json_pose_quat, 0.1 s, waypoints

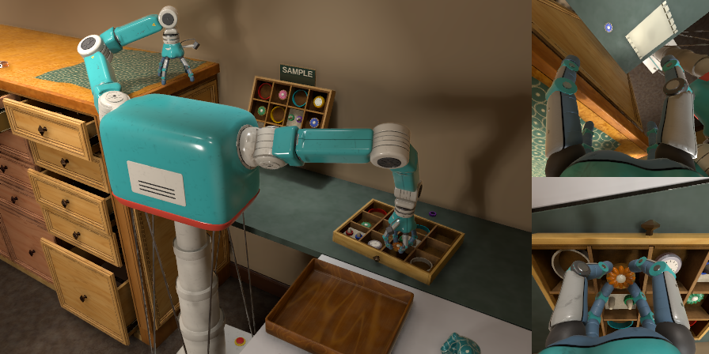R 262 -617 57, -1 1 -100, 85 52 -1, 34, tips 0 -23 123, 24 0 123, 0 24 123, -23 0 123. L 386 289 461, 0 0 -100, 0 -100 0, 126, tips 0 73 123, 73 0 123, 0 -73 123, -73 0 123. Base. Camera -1008 -799 1021, 77 40 -50, 45 -89 -2
{"right": {"position": [0.262, -0.617, 0.057], "rotation": [0.008, -0.489, -0.872, -0.001], "gripper": 0.034, "thumb": [0.000, -0.023, 0.123], "index": [0.024, 0.000, 0.123], "middle": [0.000, 0.024, 0.123], "ring": [-0.023, 0.000, 0.123]}, "left": {"position": [0.386, 0.289, 0.461], "rotation": [0.000, 1.000, 0.000, -0.001], "gripper": 0.126, "thumb": [0.000, 0.073, 0.123], "index": [0.073, 0.000, 0.123], "middle": [0.000, -0.073, 0.123], "ring": [-0.073, 0.000, 0.123]}, "base": [0.000, 0.000, 0.000]}

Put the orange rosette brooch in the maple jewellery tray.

{"right": {"position": [0.262, -0.617, 0.046], "rotation": [0.003, -0.486, -0.874, 0.001], "gripper": 0.020, "thumb": [0.000, -0.013, 0.118], "index": [0.009, 0.000, 0.116], "middle": [0.000, 0.009, 0.116], "ring": [-0.009, 0.000, 0.116]}, "base": [0.001, 0.000, 0.000]}
